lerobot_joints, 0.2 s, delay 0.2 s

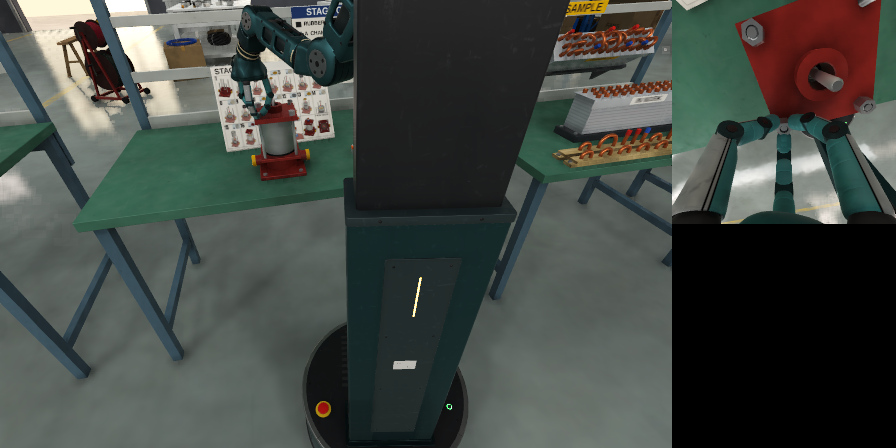R joints -44 27 82 7 -71 168, 441 362 991, 0 -3 -100, -56 -83 3, 13, tips 0 -15 152, 12 7 152, -14 8 153. Torso joints 823. Base. Camera -538 124 1328, 79 2 -62, 0 -100 -3
{"j1.pos": -44.1, "j2.pos": 27.4, "j3.pos": 81.7, "j4.pos": 6.7, "j5.pos": -71.3, "j6.pos": 168.0, "grip.pos": 9, "thumb_x.pos": 0.0, "thumb_y.pos": -14.5, "thumb_z.pos": 152.5, "index_x.pos": 12.5, "index_y.pos": 7.2, "index_z.pos": 152.2, "middle_x.pos": -13.6, "middle_y.pos": 7.8, "middle_z.pos": 152.6, "t1.pos": 823.4, "forward.pos": 0.0, "left.pos": 0.0, "turn_left.pos": 0.0}

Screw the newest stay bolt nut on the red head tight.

{"j1.pos": -42.3, "j2.pos": 28.1, "j3.pos": 80.6, "j4.pos": 15.8, "j5.pos": -73.5, "j6.pos": 153.7, "grip.pos": 13, "thumb_x.pos": 0.0, "thumb_y.pos": -18.1, "thumb_z.pos": 152.1, "index_x.pos": 15.5, "index_y.pos": 8.8, "index_z.pos": 151.9, "middle_x.pos": -16.5, "middle_y.pos": 9.4, "middle_z.pos": 152.3, "t1.pos": 823.4, "forward.pos": 0.1, "left.pos": 0.0, "turn_left.pos": 0.0}
